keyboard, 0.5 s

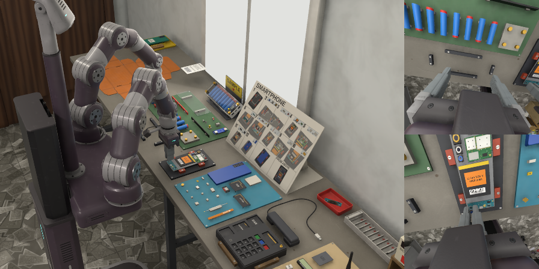R -129 1307 1702, 0 100 -1, 47 -1 -88, 8. L -200 1220 1952, 0 100 0, 46 0 -89, 94. Base. Camera 1354, 0 58 82, 100 0 0

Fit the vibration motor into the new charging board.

R> a1 f2 w1 x8
